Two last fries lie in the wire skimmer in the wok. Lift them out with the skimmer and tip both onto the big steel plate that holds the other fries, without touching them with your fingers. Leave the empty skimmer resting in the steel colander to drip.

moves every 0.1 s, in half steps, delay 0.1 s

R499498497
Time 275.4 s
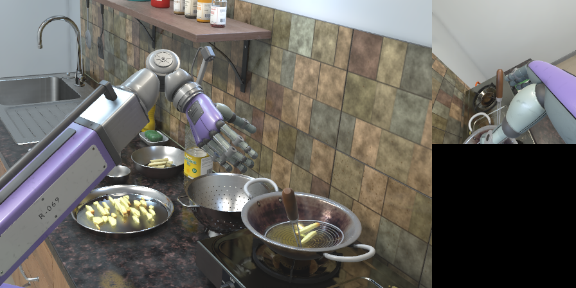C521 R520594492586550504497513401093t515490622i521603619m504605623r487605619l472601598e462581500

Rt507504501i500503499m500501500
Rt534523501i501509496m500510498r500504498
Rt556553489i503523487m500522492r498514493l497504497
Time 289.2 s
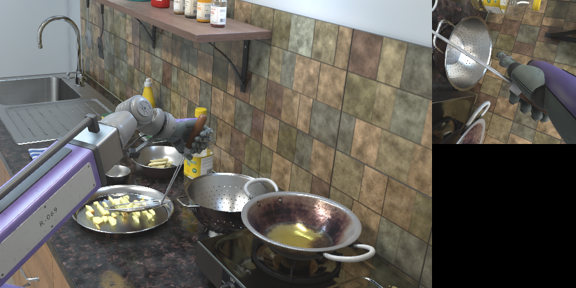C521 R500631561582553480517511598000t564596580i522535572m505531567r489529563l473534564e446605521

R470468572465498485500
R466462577464498487500i500500496l500500498
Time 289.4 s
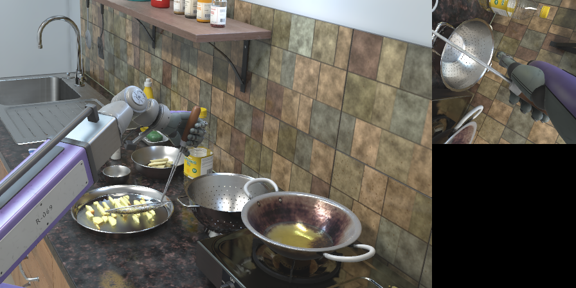C521 R497627568585546474517522596000t564596580i522535572m505531567r489528563l473534564e443602532

R465462581465498485500
R464464583465498485500
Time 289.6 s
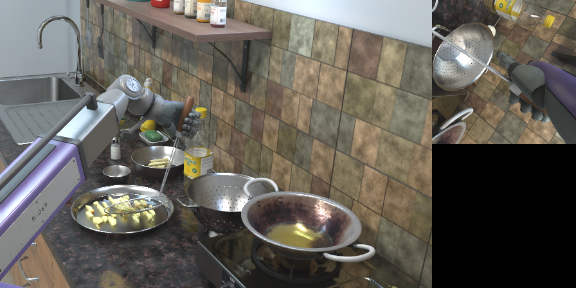C521 R494624576587538470518533593000t564596580i522535572m505531567r489528563l473533564e439599543

R461468584465496485500l500500498
R459474583465496485500
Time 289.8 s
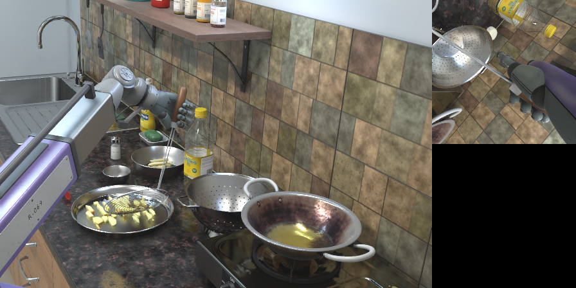C521 R490620585590529466519543588000t564596580i521535572m505531567r489528563l473533564e435597554

R461480579467498484500t500499500
R461486579469498485500
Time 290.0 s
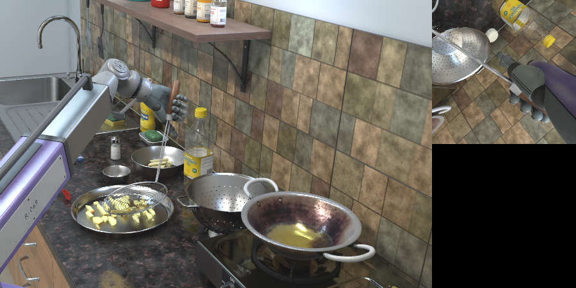C521 R486618593591519464521552583000t564597580i521535572m505531567r489528563l473533563e431597565

R462492576471498485500l500500498
R464496572472498488500
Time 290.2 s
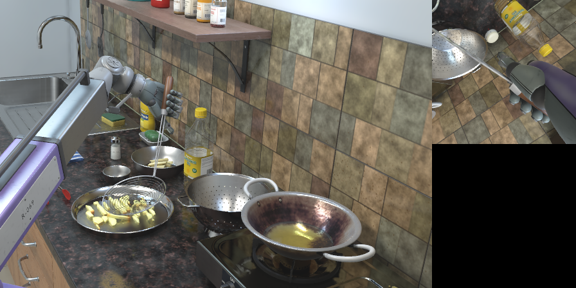C521 R482617601592510463524559577000t564596579i522535571m505531566r489528562l473533563e426598575

R467500569472498488500i500500496m500500495r500501496
R469502561476498489500
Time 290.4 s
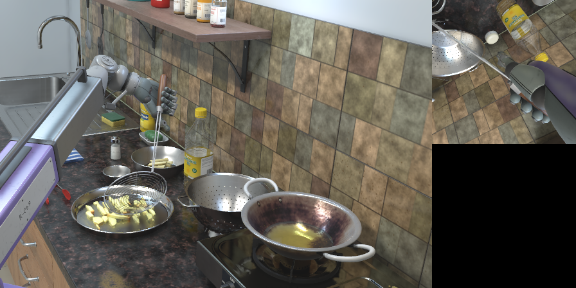C521 R479617608593503463526565571000t564596579i522535571m505530566r489528562l473533563e422599584

R473504552478498490500l500500498
R480504537484498492500i500500496
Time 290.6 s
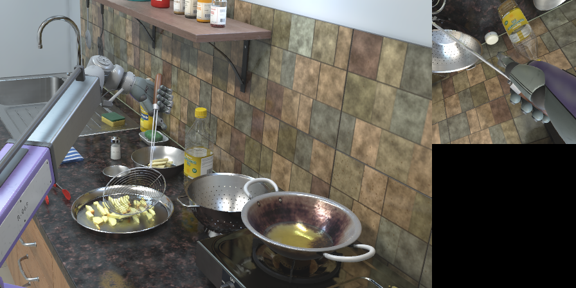C521 R476617614593496464529570566000t564596579i521535571m505530565r489528562l473533563e419601591

R487502523491500495500
R495500509496500499500
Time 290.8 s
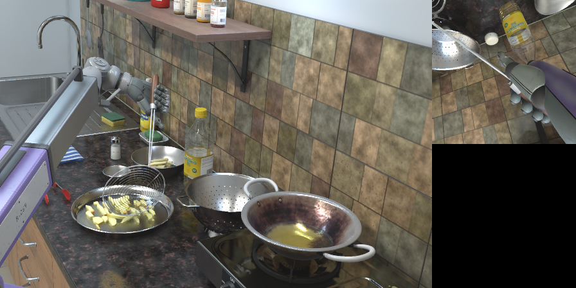C521 R474617617593493464530571563000t564596579i521535570m505530565r489528562l473533563e417603595

hold
hold
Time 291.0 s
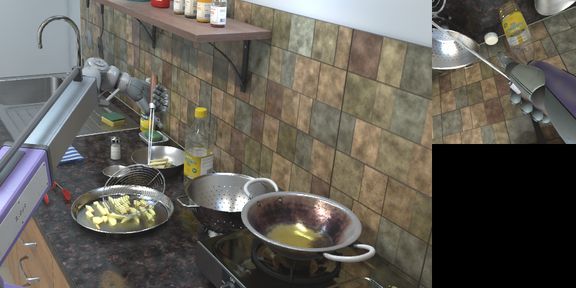C521 R474618618593492464530572563000t564596579i521535570m505530565r489528562l473533563e417603595

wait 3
R505496498
R506496496
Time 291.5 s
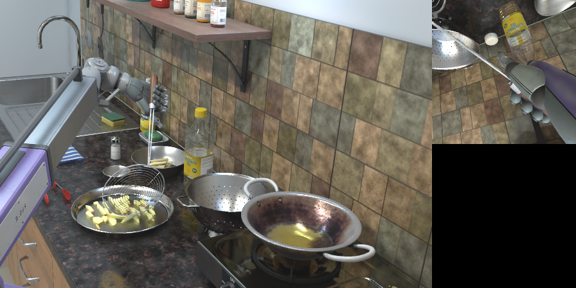C521 R474618618593492464530572563000t564596579i521535570m505530565r489528562l473533563e417603595

hold
R501498496
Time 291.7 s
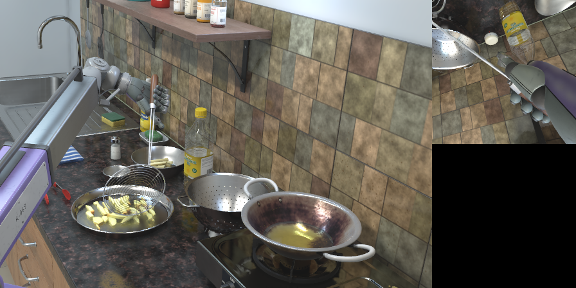C521 R474617618593492464530572563000t564596579i521535570m505530565r489528562l473533563e418603595

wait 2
R503492491502502501500
R506482483504504499500
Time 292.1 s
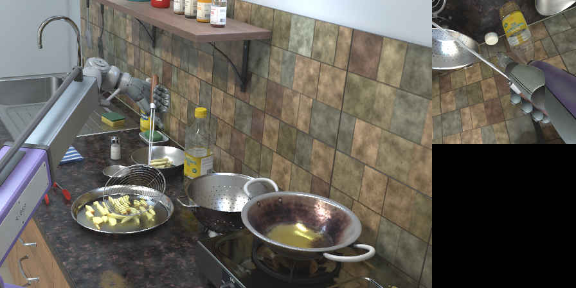C521 R474617617593492464530572563000t564596579i521535570m505530565r489528562l473533563e418603595

R511468470511508498500
R513456458517512495500
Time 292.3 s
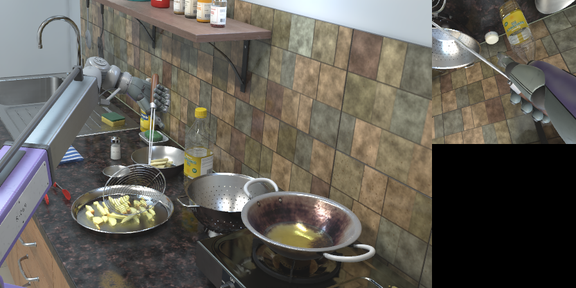C521 R475616616592493462532570564000t564596579i521535570m505530565r489528562l473533563e418601593

R519446441521518495500
R524438428525520494500
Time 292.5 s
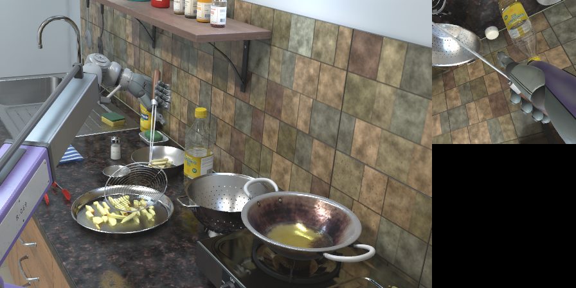C521 R476611611590494458536565567000t564596579i521535570m505530565r489528562l473533563e419597590

R528436421530522494500
R530438415532524493500
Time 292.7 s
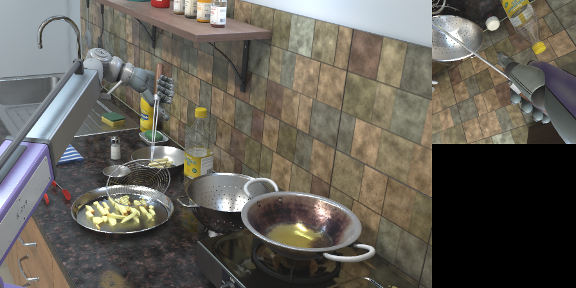C521 R478605604587496451542558570000t564596579i521535570m505530565r489528562l473533563e422592584

R533444414532526493500
R534452417531524492500
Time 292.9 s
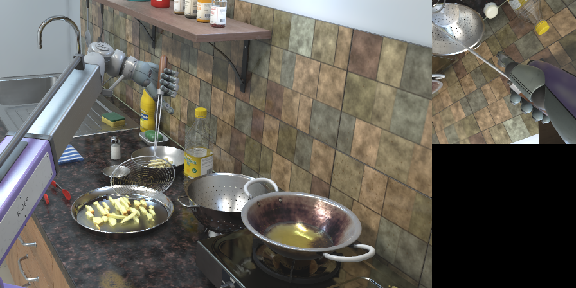C521 R481599595583500444549548572000t564596579i521535570m505530565r489528562l473533563e425588579

R534460417531524492500
R534468417532524493500
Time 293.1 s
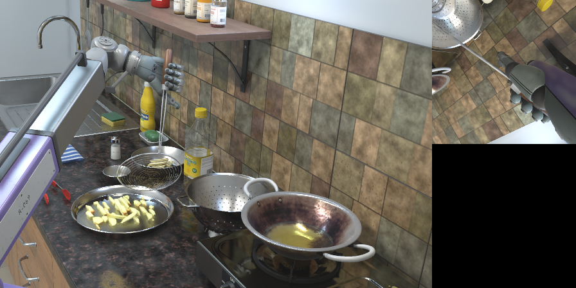C521 R485595587578505437556539573000t564596579i521535570m505530565r489528562l473533563e428585573

R534474417532526493500
R535484421531524492500
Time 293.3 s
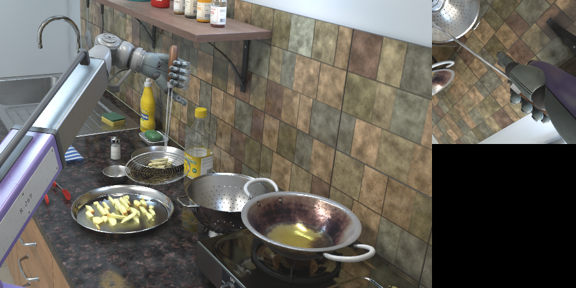C521 R488592578572510432563529572000t564596579i521535570m505530565r489528562l473533563e431583568

R536494424531524492500
R534500423532524494500
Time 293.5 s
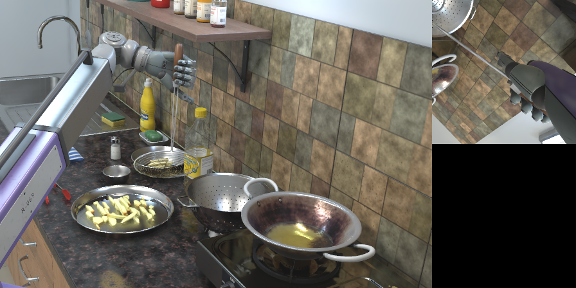C521 R491591570567516427570520569000t565596579i521535570m505530565r489528562l473533563e435583563

R533510425532524494500
R531520431532524493500
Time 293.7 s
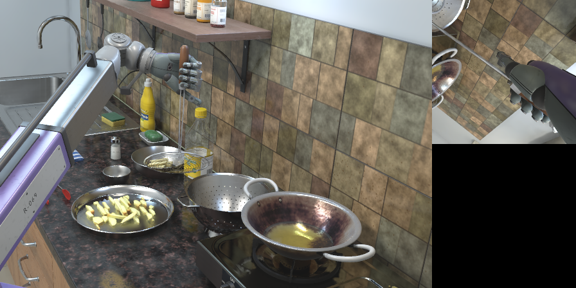C521 R494592563561523424576511564000t565595579i521535570m505530565r489528562l473533563e438583558

R530532434532524493500
R529540438532524493500
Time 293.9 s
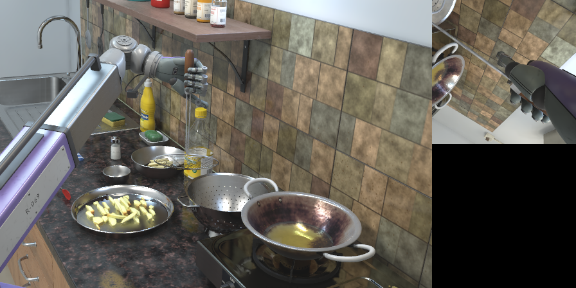C521 R497595556555530422581502558000t565595579i521535570m505530565r489528562l473533563e442585554

R524550440532524493500
R520560445532524493500
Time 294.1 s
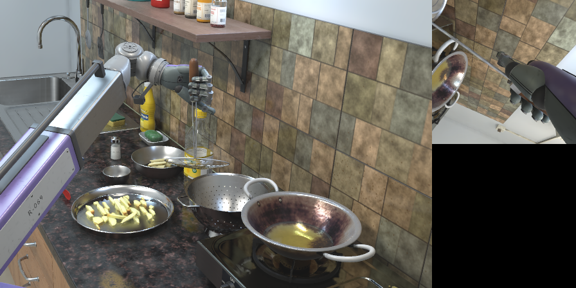C521 R500600550550537422586494551000t565595579i521535570m505530565r489528562l473533563e445589550

R516574450532524493500
R512586455532524493500
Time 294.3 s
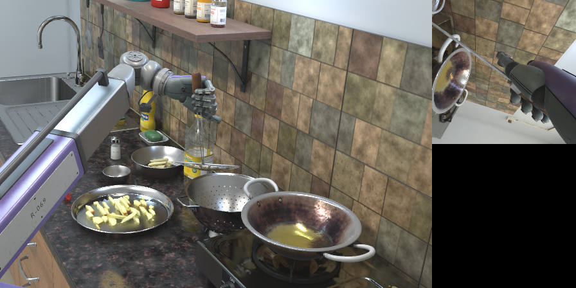C521 R502607545544544422589486543000t565595579i521535570m505530565r489528562l473533563e447594546

R503594461530522494500
R497594467530522494500
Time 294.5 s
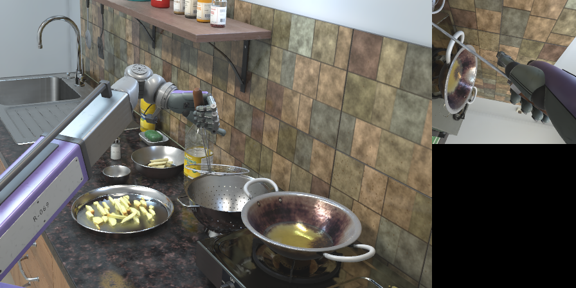C521 R503616541539552424592479533000t565595579i521535570m505530565r489528562l473533563e448601544

R494584476525518496500
R491570484520514497500
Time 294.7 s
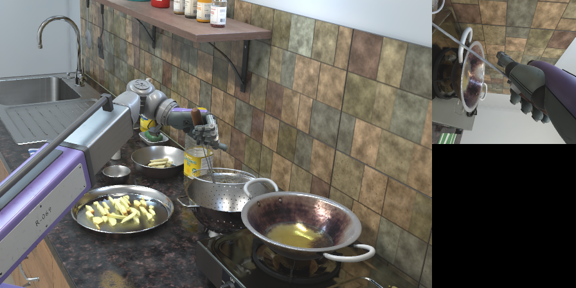C521 R502626538535558426594474524000t565595579i521535570m505530565r489528562l473533563e449608542

R491548488513508498500
R494528494509504499500
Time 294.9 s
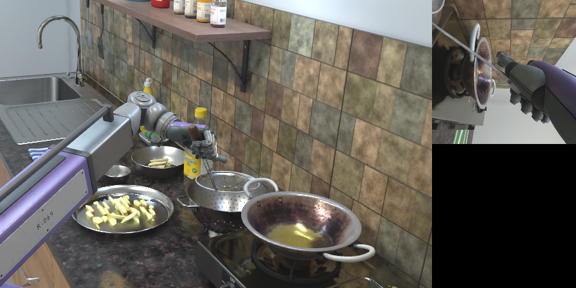C521 R501633536533562428594472519000t565595579i521535570m505530565r489528562l473533563e448612541

R497512497504502499500
hold
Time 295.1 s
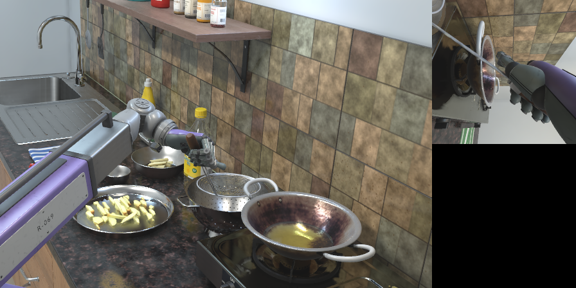C521 R500636536532563429594471517000t565595579i521535570m505530565r489528562l473533563e448614541

hold
R501496498502500501500
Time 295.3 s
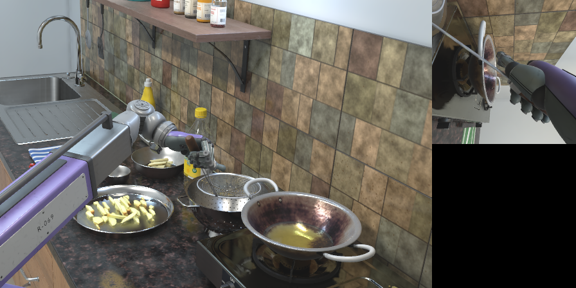C521 R500636536532563429594471517000t565595579i521535570m505530565r489528562l473533563e448614541

hold
R501502498
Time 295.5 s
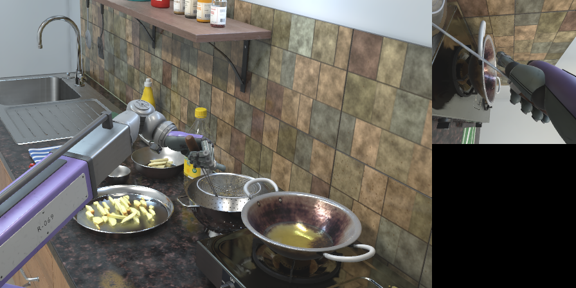C521 R500636536532563429594471517000t565595579i521535570m505530565r489528562l473533563e448613541

R501510498
R500524500499502502500
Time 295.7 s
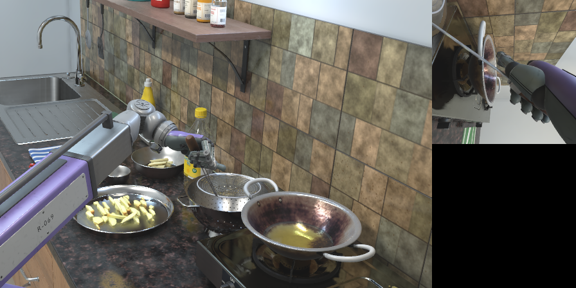C521 R500636536532563429594472517000t565595579i521535570m505530565r489528562l473533563e448614541

R501540503499502504500
R501546503499502504500
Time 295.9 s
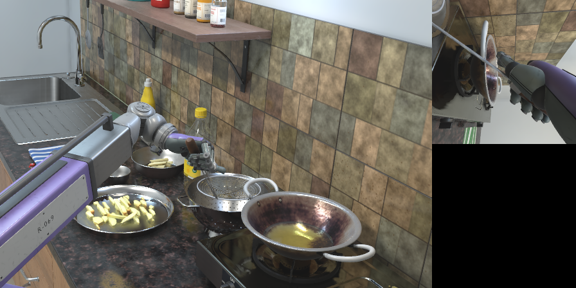C521 R500639536531563429595472517000t565595579i521535570m505530565r489528562l473533563e449617542

R500544500
R499534497
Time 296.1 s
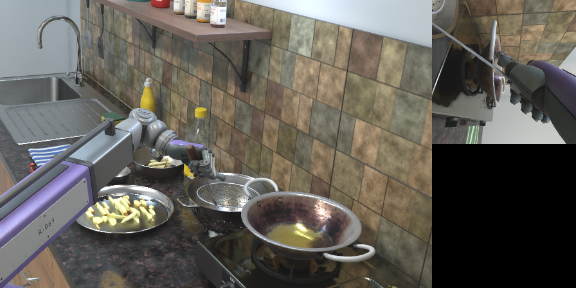C521 R501644537530562428595474516000t565595579i521535570m505530565r489528562l473533563e449621542

R499524497
R501514498502500501500
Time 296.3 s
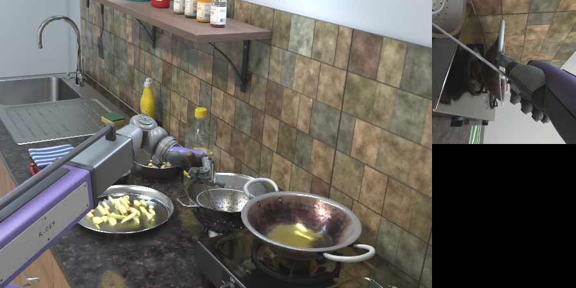C521 R500648537530562428595474516000t565595579i521535570m505530565r489528562l473533563e449624542

hold
hold
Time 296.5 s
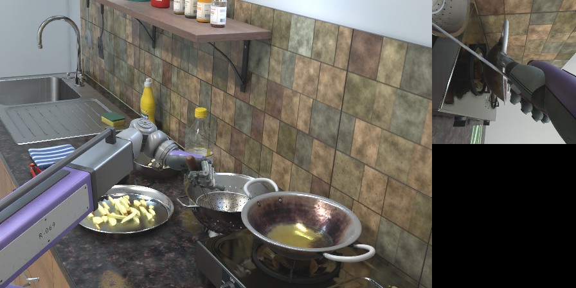C521 R501649537529562428595474516000t565595579i521535570m505530565r489528562l473533563e449624542

hold
hold
hold
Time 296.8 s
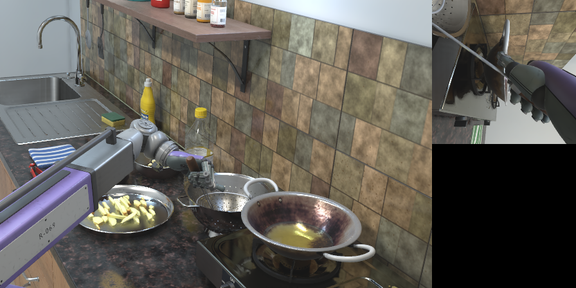C521 R501649537529563428595474516000t565595579i521535570m505530565r489528562l473533563e449624542

R498498499
hold
R498498499
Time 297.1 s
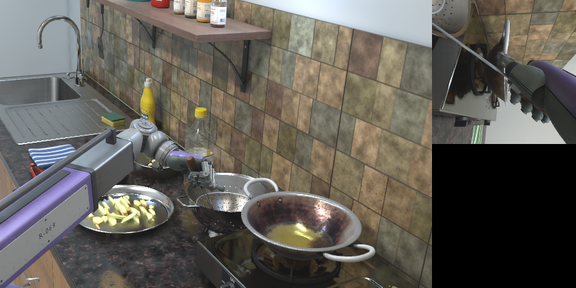C521 R500649537529563428595474516000t565595579i521535570m505530565r489528562l473533563e449624543

hold
hold
R499498497500500500500i500501501m500501502r500501502l500501502
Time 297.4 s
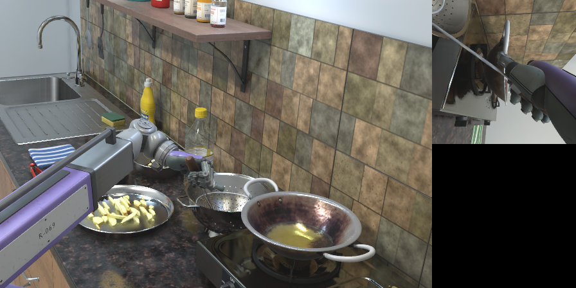C521 R500649537529563428595474516000t565595579i521535570m505530565r489528562l473533563e449624543

Ri500510519m500511525r500511525l499509517
Ri501531534m500538545r499536544l497525529
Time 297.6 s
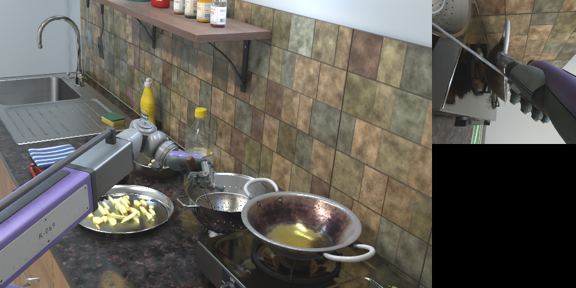C521 R500649537529562427595474516000t565595579i521537576m505532572r489530569l473534568e449624543

Ri501538532m500543540r498541539l496533527
Rm500537523l497523515
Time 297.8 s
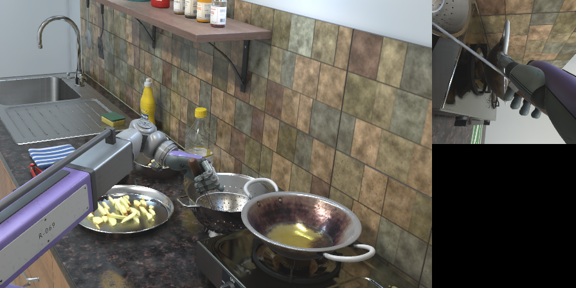C521 R500649537529562428595474516000t564595580i522560602m505560607r488557603l471554590e449624543

Ri501515506m500517507r499515506l498511505
Ri501509502m500511503r499510503l499506501
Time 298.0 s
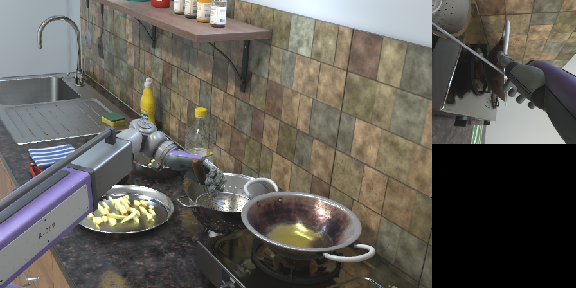C521 R500649537529562428595474516000t564595580i522574608m505576613r487570608l469564595e449624543

hold
R501496498
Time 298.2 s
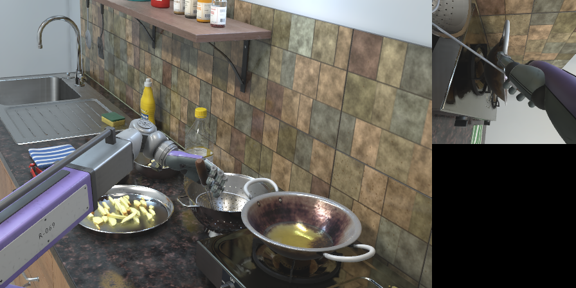C521 R500649537529563428595474516000t564595580i523578609m505581614r487575610l469568595e449624543

R502490501i500501500r500502500
R503476503
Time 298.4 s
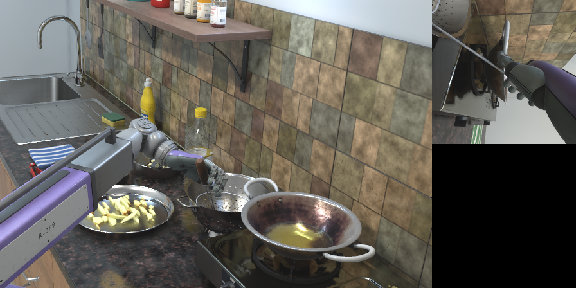C521 R500649537529562428595474516000t564595580i523579609m505582615r487577610l469569595e449624543

R502462507
R499448508
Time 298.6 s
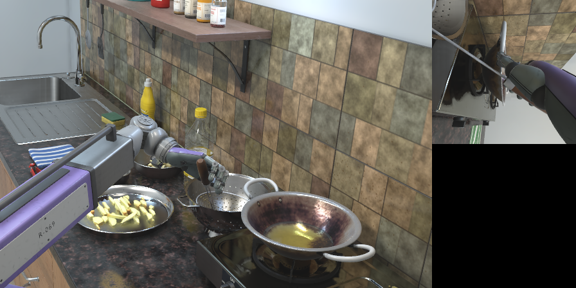C521 R501645538529563428595474516000t564595580i523579609m505582615r487577610l469569595e449621544

R497440509
R492432505
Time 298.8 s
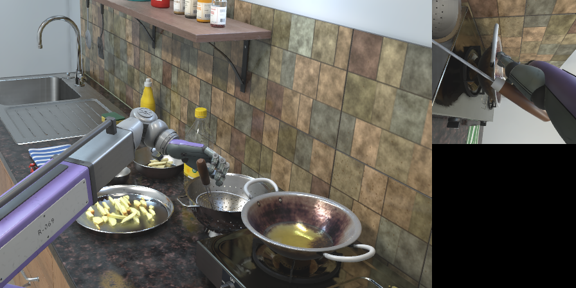C521 R500639539529563428595474516000t564595580i523579609m505582615r487577610l469569595e449616545

R489426502
R486428497
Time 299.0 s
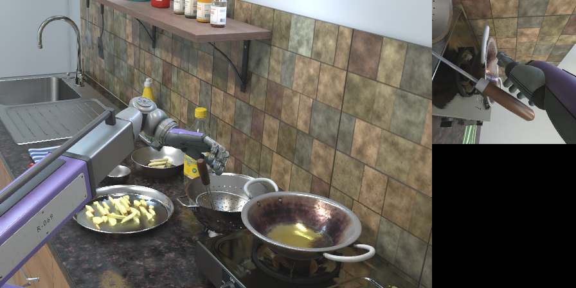C521 R499632540529563428595474516000t564595580i523579609m505582615r487577610l469569595e448610546

R485438495
R486454493
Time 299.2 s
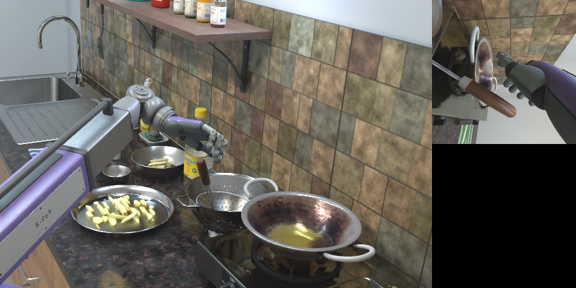C521 R498626540529563428595474516000t564595580i523579609m505582615r487577610l469569595e447604545

R489468494
R494482494
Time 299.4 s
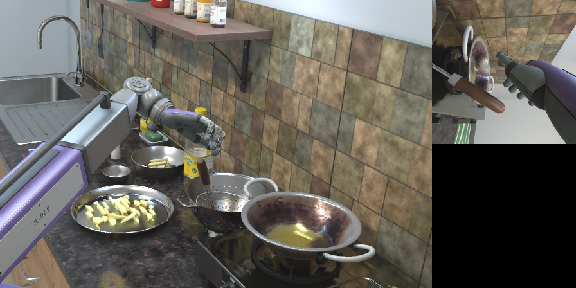C521 R496623539529563428595474516000t564595580i523579609m505582615r487577610l469569595e446602545

hold
hold
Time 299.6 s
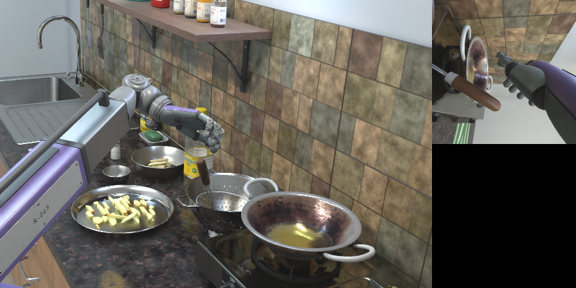C521 R496622539529563428595474516000t564595580i523579609m505582615r487577610l469569595e446601545

hold
hold
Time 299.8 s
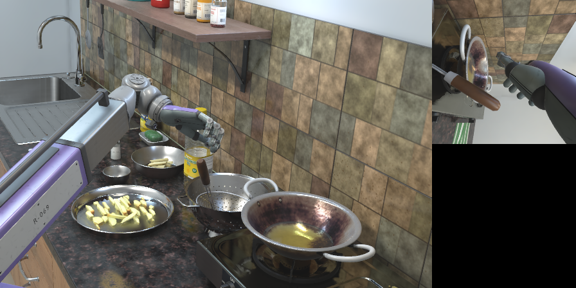C521 R496622539529563428595474516000t564595580i523579609m505582615r487577610l469569595e446601545

hold
hold
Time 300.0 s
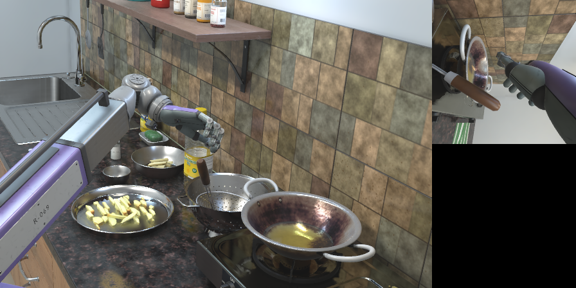C521 R496622539529563428595474516000t564595580i523579609m505582615r487577610l469569595e446601545

hold
hold
